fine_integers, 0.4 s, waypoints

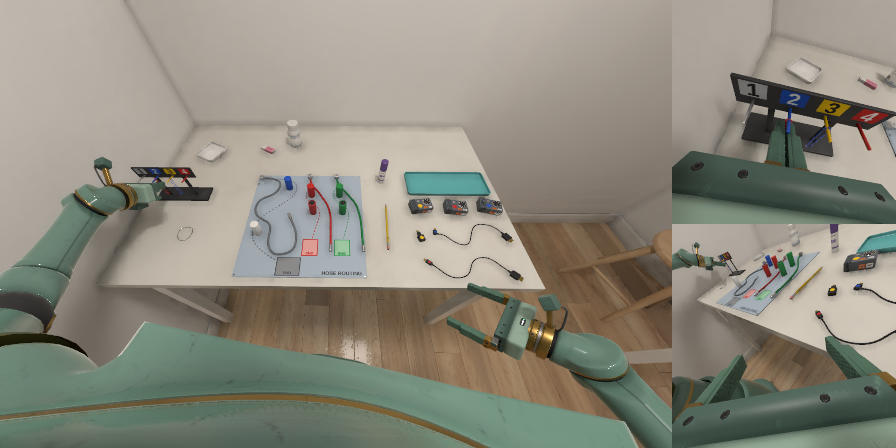R 323 -260 58, 45 78 -44, 81 -56 -18, 110. L 524 649 82, 81 14 -57, 17 -99 0, 1. Base. Camera 135 12 602, 55 10 -83, 18 -98 0
32274,-25957,5837,-20411,-9274,-11348,11000,52449,64893,8248,-27024,-2318,-14177,138,0,0,0

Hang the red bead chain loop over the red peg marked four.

32277,-25960,5833,-20410,-9275,-11351,11000,51340,64679,8649,-27022,-2318,-14163,0,-14,-15,-3
